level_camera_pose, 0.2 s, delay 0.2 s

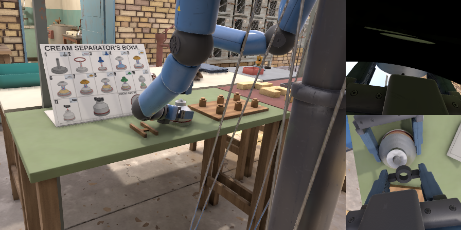R 47 254 1044, 0 100 0, -81 0 58, 55. L 46 339 1024, 55 28 78, -82 0 58, 88. Base. Camera 379, 2 33 95, 100 -6 0
R512564511500600500419500558055 L511585506555528578418500558088 B500500500

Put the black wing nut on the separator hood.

R512566506500600500413500549044 L511585506555529578418500558077
